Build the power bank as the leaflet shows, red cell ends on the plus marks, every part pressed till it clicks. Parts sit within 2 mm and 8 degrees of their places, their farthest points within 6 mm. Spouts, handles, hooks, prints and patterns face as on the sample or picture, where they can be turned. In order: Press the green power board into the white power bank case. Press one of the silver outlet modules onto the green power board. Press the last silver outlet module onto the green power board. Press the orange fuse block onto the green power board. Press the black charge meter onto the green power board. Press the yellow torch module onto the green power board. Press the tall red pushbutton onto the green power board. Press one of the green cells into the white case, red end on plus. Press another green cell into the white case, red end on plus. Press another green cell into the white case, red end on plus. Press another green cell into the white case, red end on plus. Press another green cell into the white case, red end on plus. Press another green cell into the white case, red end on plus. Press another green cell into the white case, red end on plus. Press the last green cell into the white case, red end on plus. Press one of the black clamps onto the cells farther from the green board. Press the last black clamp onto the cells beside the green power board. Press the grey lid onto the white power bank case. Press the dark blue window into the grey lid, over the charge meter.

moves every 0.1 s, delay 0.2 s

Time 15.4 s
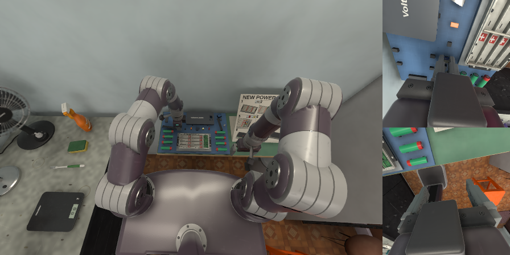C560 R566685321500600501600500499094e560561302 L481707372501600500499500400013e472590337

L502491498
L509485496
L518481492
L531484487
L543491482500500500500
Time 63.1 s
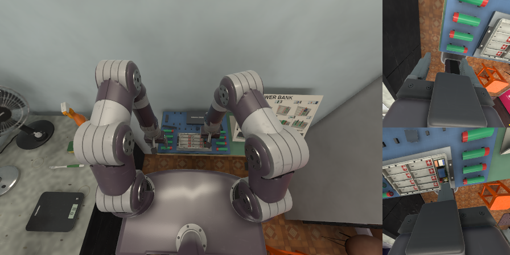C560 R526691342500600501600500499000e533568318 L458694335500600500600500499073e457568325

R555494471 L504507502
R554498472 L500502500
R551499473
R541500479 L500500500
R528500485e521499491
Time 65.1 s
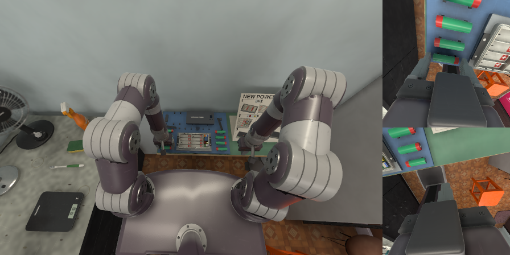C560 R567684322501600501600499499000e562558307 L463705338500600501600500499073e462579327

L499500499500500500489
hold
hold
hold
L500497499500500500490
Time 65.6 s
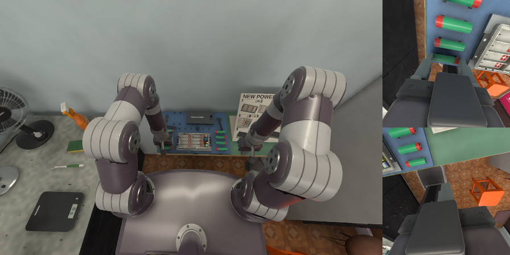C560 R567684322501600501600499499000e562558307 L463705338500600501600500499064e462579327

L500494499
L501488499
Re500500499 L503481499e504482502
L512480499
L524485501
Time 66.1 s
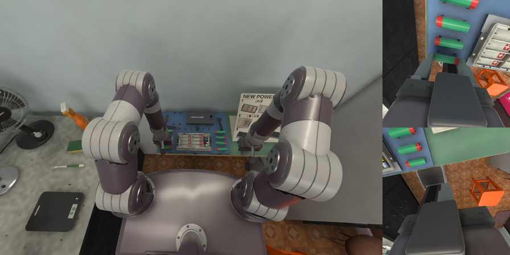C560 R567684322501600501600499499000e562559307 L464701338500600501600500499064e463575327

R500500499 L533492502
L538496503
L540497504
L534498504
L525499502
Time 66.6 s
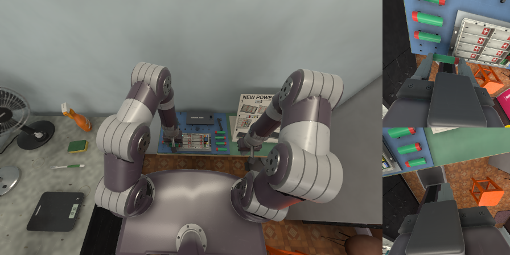C560 R567685322501600501600499499000e562560307 L479698339500600500600500499064e474572328

L520499501
L514499501
L507500501
L502503499
L500506499
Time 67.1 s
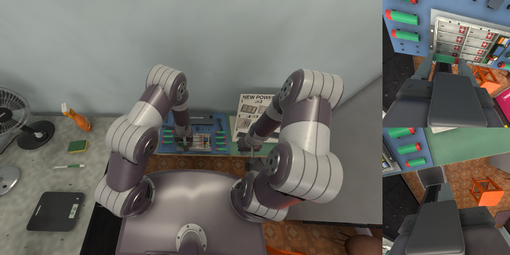C560 R567685322501600501600499499000e562560307 L491697340500600501600500499064e484572326

L500506499
L499503499
L499501499
hold
hold
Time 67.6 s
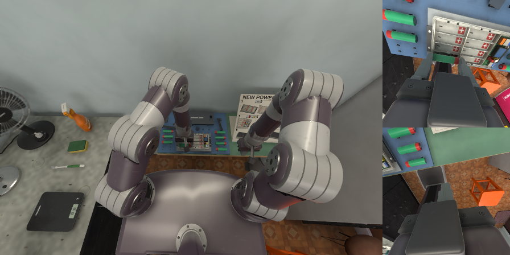C560 R567685322501600501600499499000e562560307 L492700340500600500600500499064e485575326

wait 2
L499500499
L499501499
L499501499
L499501499
L500504499
L500507499
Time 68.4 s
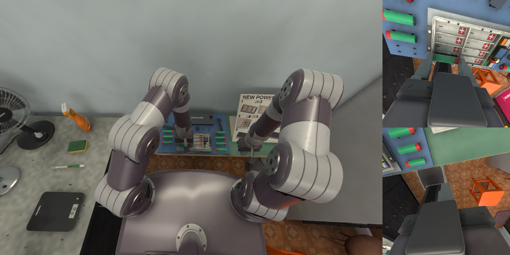C560 R567685322501600501600499499000e562560307 L491701340500600501600500499064e485575327

L499508499
L499509499
L499507499
hold
hold
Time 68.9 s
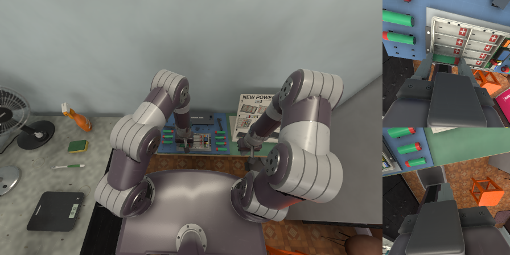C560 R567685322501600501600499499000e562560308 L492703341500600501600500499064e485578328

hold
L499502499
L499499499
hold
L499499499500500500510
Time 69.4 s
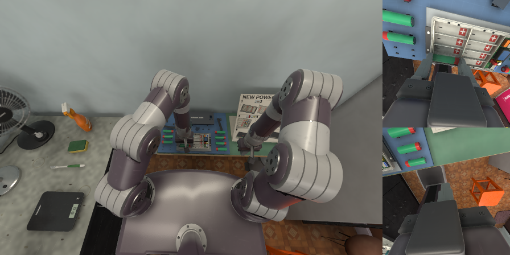C560 R567685322501600501600499499000e562560308 L492703341500600501600500499064e485578328

L499499499501500500506
hold
hold
L500499499
L500497499
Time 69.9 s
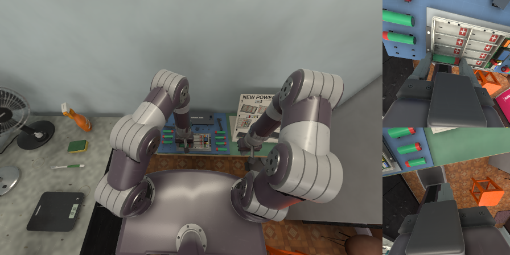C560 R567685322501600501600499499000e562560307 L491703340501600501600500499070e485577328

L499494499
L498491500
L497491501500500500503
L490494507
L482497516
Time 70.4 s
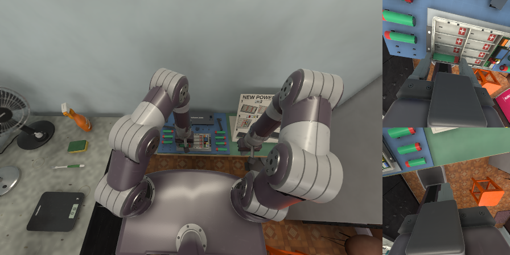C560 R567685322501600501600499499000e562560307 L491701340500600501600500499070e485575327

L471499528
L462499536
L457500539
L458500538
L466503530
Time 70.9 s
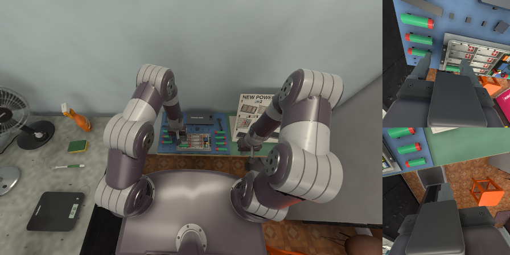C560 R567685322501600501600499499000e562560307 L479699352501600501600499499073e473575332

L476506521
L488506511
L496503503
L499501500
hold
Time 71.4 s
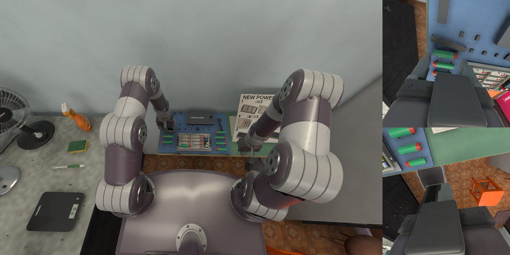C560 R567685322501600501600499499000e562560307 L464701366501600501600499499073e461581337

L500500499500499500500
hold
hold
L500502499
L500505499
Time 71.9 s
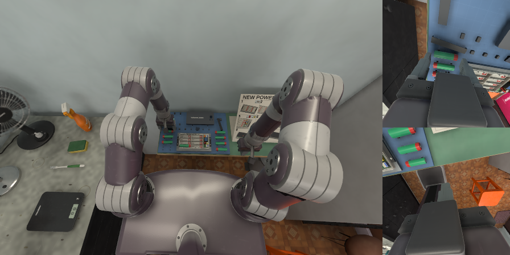C560 R567685322501600501600499499000e562560307 L464702366500600501600500499073e461581337

L499508499
L499509499
L500506499
L500502499
hold
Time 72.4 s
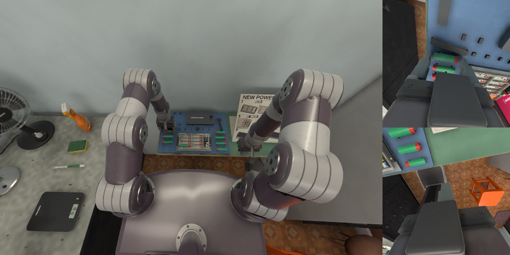C560 R567685322501600501600499499000e562560307 L464706366500600501600500499073e461584338

hold
L500499499500500500490
hold
hold
hold
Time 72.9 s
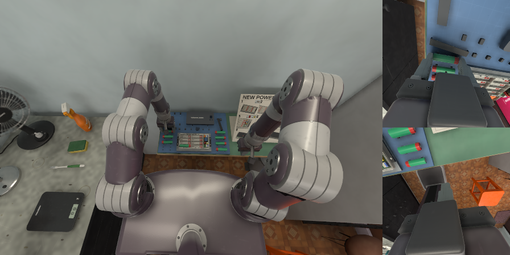C560 R567685322501600501600499499000e562560307 L464706366500600501600500499064e461585339

L499499499500500500490
L499496499
L500492499
L502484498
L507478497
L518481493
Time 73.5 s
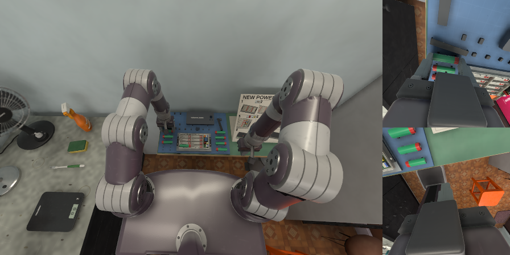C560 R567685322501600501600499499000e562560307 L464705366500600501600500499064e461584338

L530488488
L540494485
L546497483
L543499484
L534500487
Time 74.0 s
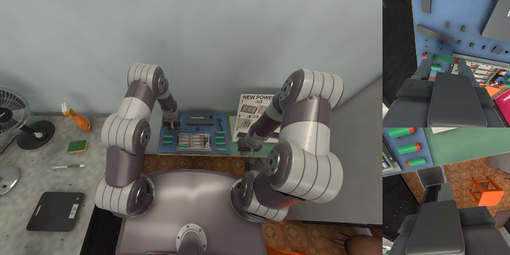C560 R567685322501600501600499499000e562560307 L479697361500600501600500500064e474576333

L520501491
L508501495
L502504498
L500506499
L499505499
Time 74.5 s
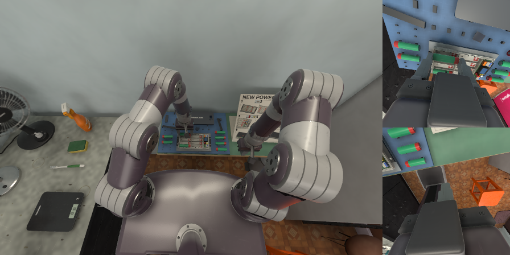C560 R567685322501600501600499499000e562560307 L492698357500600501600500499064e481577330

L499503499
hold
hold
hold
hold
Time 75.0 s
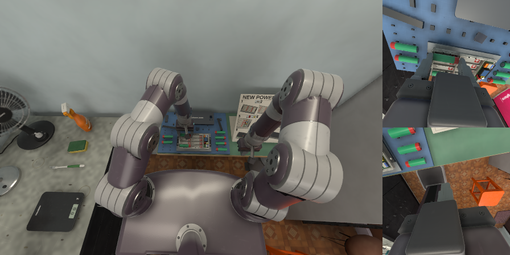C560 R567685322501600501600499499000e562560307 L492700357500600500600500499064e481579331

L500500499
L500501499
hold
L499500499
L499501499
L499504499
L499506499
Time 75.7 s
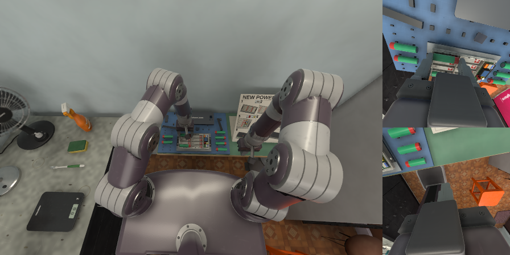C560 R567685322501600501600499499000e562560307 L492701357500600500600500499064e481579331

L500509499
L500511499
hold
L499506499
hold
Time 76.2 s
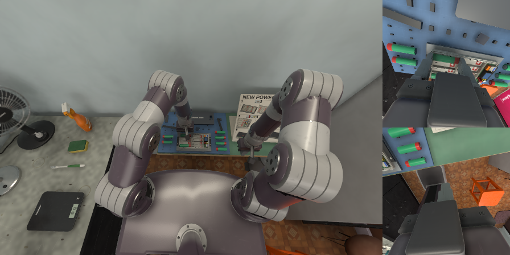C560 R567685322501600501600499499000e562560308 L492703357500600501600500499064e482581333

hold
R497499503500500500540 L499502499
R492499509500500500540 L500499499
R482502519500500500540
R472507529500500500534 L500499499500500500510
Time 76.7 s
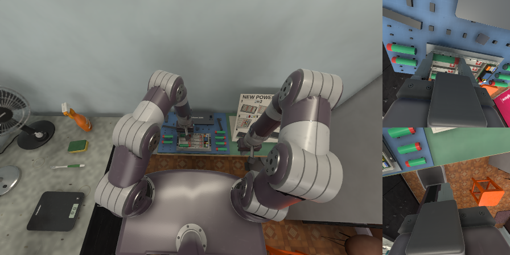C560 R567685323501600501600499499009e562560308 L492703357500600501600500499064e482581333

R465516537 L499499499501500500506
R462525541 L499498499
R468530534 L499496499
R477530523 L498492499
R487522512 L492482495
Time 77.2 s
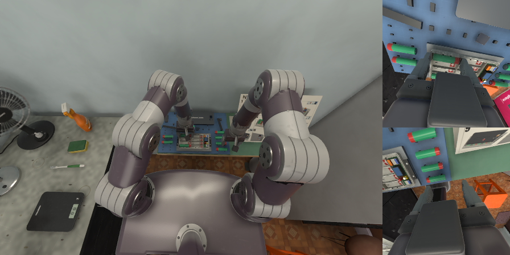C560 R552692339501600500600499499073e550568318 L492703357500600501600500499074e482581332

R495511504 L483474489
R499504500 L471472483
L460475478
L452484475
L449493473
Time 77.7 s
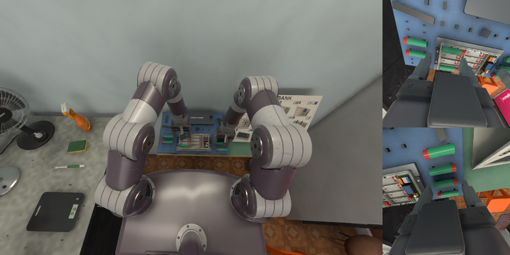C560 R545702346500600500600500499073e546578324 L484693352500600502600500499070e476570328

L449498472
L450499472
L452500474
L456500476499501500500e462498498
L467499482e470499496
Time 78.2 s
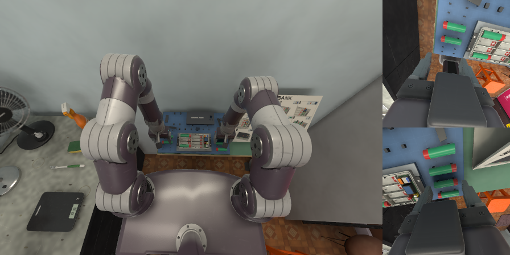C560 R546702346500600500600500499073e546578325 L458689338500600502600500499070e458563325

L478498490
L489498495
L496498499
hold
R500499499
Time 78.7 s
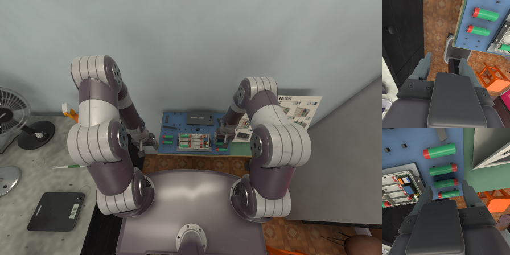C560 R546703346500600500600500499073e547579325 L443690330500600501600500498070e444563323

hold
hold
R500502499
R500506499
R500508499
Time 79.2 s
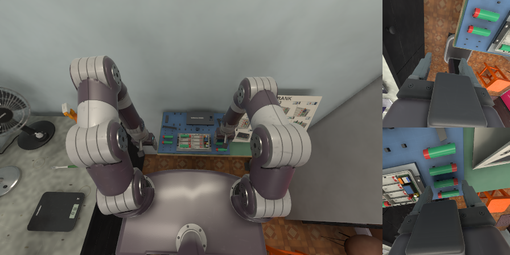C560 R546703346500600501600500499073e546579325 L442690330500600501600500499070e444563323

R500509499
R500506499
hold
R500500499
R500500499500500500489
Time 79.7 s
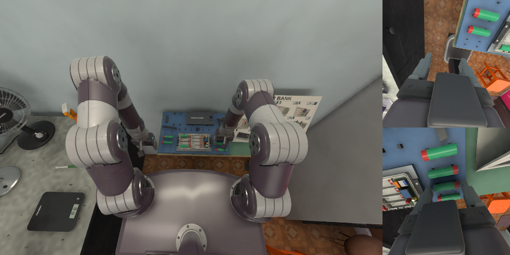C560 R545707346500600500600500499073e546583326 L442690330500600501600500499070e444563322

hold
hold
hold
R500499499501500500490
R500496499
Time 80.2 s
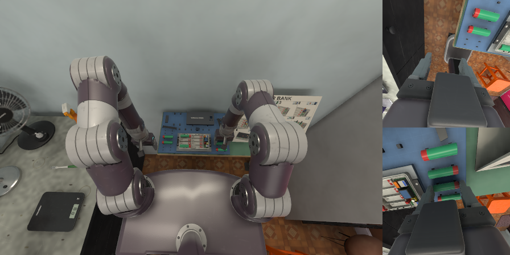C560 R545707346500600500600500499064e546583327 L442690330500600501600500499070e444563322

R500491499
R500483499
R499475499
R493475499
R485479499
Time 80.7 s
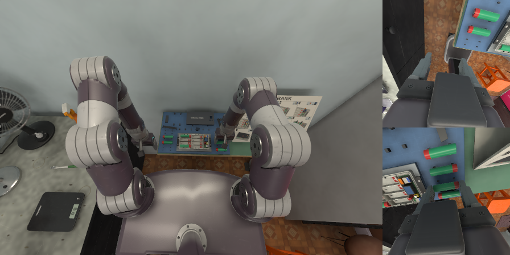C560 R545702346500600501600500499064e546579325 L442690330500600501600500499070e444563322

R471487499
R458495499 L500500499
R450499499
R445499499
R444500499
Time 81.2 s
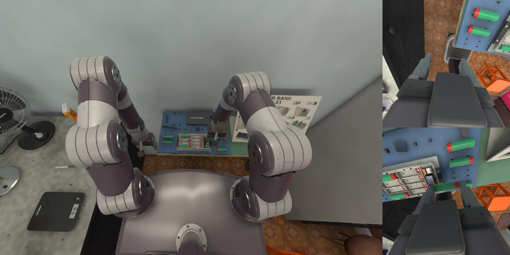C560 R530695346501600501600499499064e537572321 L442690330500600501600500499070e444563323

R444500499
R447502499
R451504499
R463509499
R477514499
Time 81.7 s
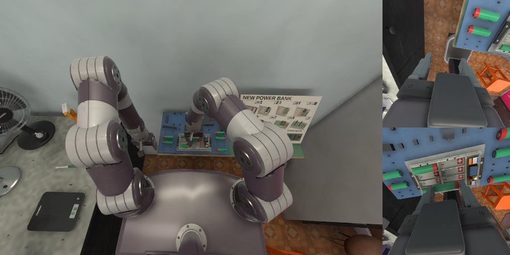C560 R501695346501600501600499499064e518576317 L443690330500600501600500499070e444563323

R489513499
R497508499
R500503499
R501501499
hold
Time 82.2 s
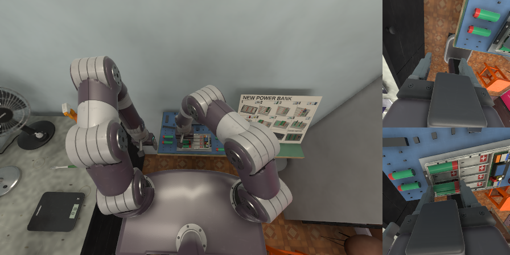C560 R492701345500600501600500499064e511582317 L443690330500600501600500499070e444563322

hold
hold
R502500499499501500500
hold
R502501499
hold
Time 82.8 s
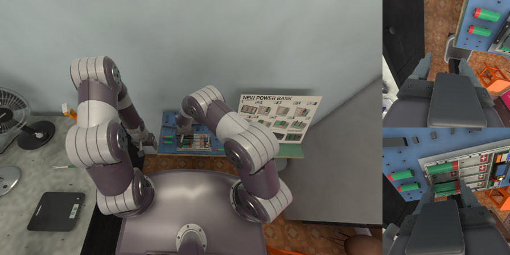C560 R492701346500600500600500498064e511583318 L443690330500600501600500499070e444563323

R501501499
R501503499
R501506499
R501509499
R501511499
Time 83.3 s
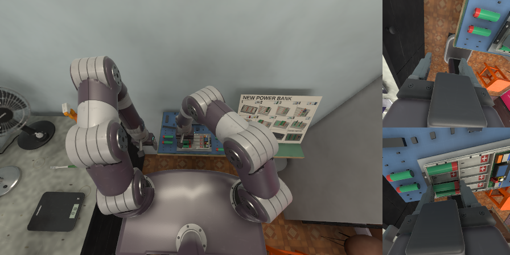C560 R492702346500600500600500498064e511584318 L443690330500600501600500499070e444563323

hold
R501506499
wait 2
R501503499
R501500499
R501499499
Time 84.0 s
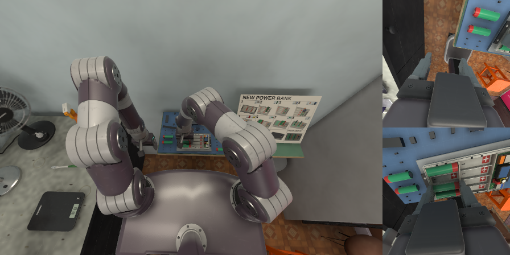C560 R492704346500600500600500498064e510585319 L442690331500600501600500499070e444563323

R501499499500500501510
R501499499501500501506
R501499498501500500500
hold
R501499499
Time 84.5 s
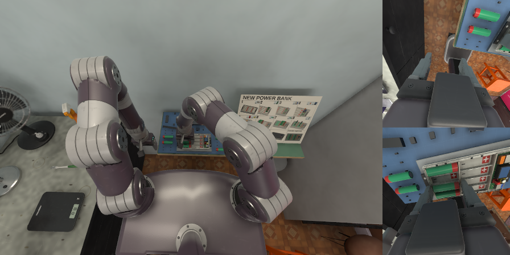C560 R492704346499600500600501498070e511585318 L443690330500600501600500499070e444563322

R501497500 L501499499
R503494500
R510489500
R519486501500500500503
R531489504
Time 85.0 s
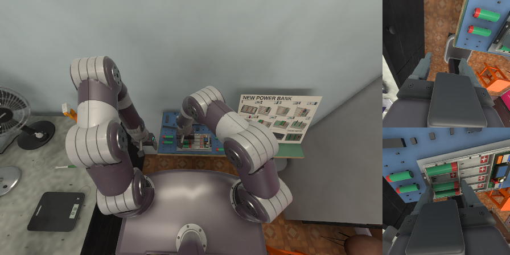C560 R493702346500600501600500498070e511584318 L443690330500600501600500499070e444563322

R543494507
R552497508
R556499509
R556499509
R556499508
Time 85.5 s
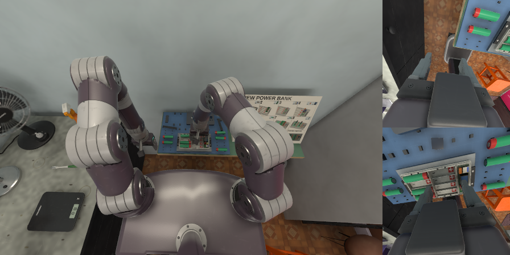C560 R514698350499600501600501498073e523578321 L443690330500600501600500499070e444563322

R553500508
R549502508500499499500
R537507506
R524511503
R512510501
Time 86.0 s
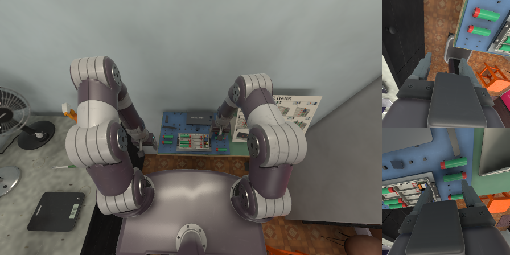C560 R541699355499600500600501499073e542578326 L442690330500600501600500499070e444563322

R504506500
hold
hold
hold
hold
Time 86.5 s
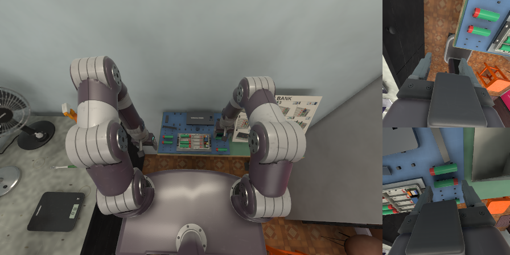C560 R546703355500600500600500499073e547581328 L442690330500600501600500499070e444563322

R500503499
R500506499
R500508499
R500509499
R500506500
R501502499500500500490
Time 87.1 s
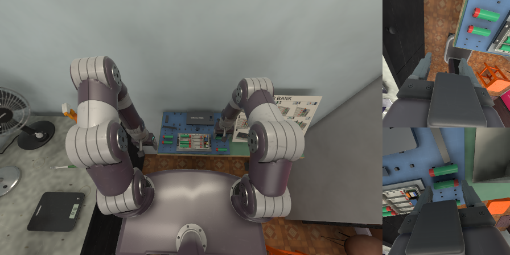C560 R546705355500600500600500499073e546583329 L442690330500600501600500499070e444563322

hold
hold
hold
R500499499500500500490
R500496499
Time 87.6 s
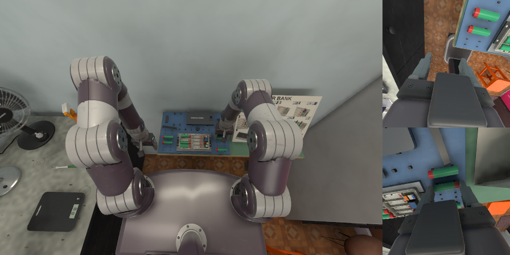C560 R546707355500600500600500499064e546585329 L442690330500600501600500499070e444563322

R500491499
R500481499
R499474499
R496477499
R492484499
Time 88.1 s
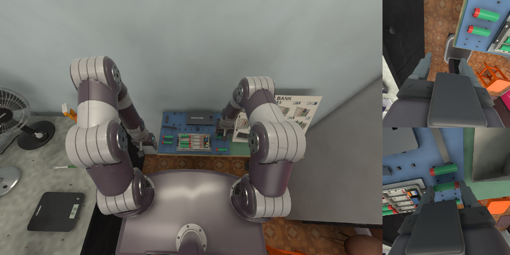C560 R546701355500600501600500499064e546581328 L442690330500600501600500499070e444563322

R480492498
R466497497
R453499496
R444499495
R440500494
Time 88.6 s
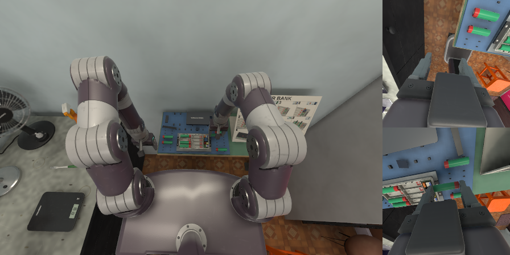C560 R534696355501600500600499499064e540576325 L442690330500600501600500499070e444563322

R440500494
R442500495
R447502495
R458507496
R472511497
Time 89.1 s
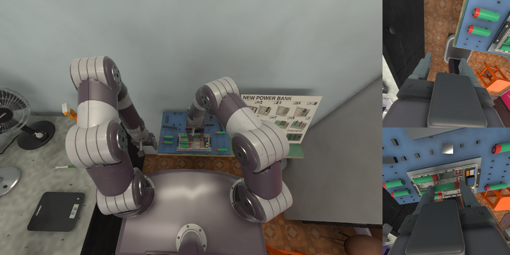C560 R503696352501600500600499499064e520578321 L443690330500600501600500499070e444563322

R486510498
R496507499
R500503499
hold
hold
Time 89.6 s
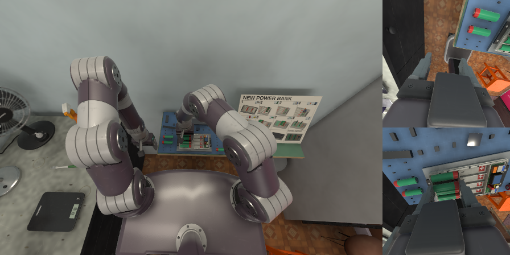C560 R492701351500600500600500499064e512584320 L443690330500600501600500499070e444563322

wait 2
R501500500
hold
R501500499
R501500499
R501501499
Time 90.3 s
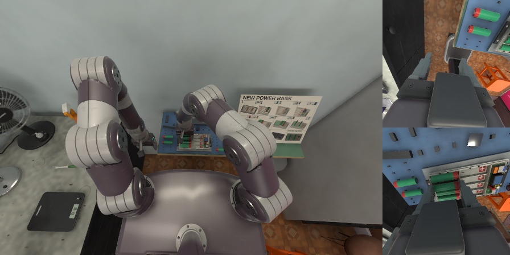C560 R492701351500600500600500499064e512585320 L443690330500600501600500499070e444563322

R501503499
R501506499
R501509499
R501510499
R501507499
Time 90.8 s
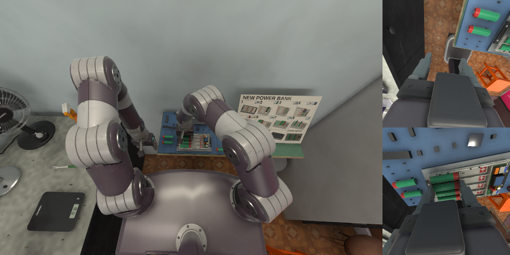C560 R492703351500600500600500499064e511586321 L443690330500600501600500499070e444563323

hold
hold
R501503499
R501500498
R501499498
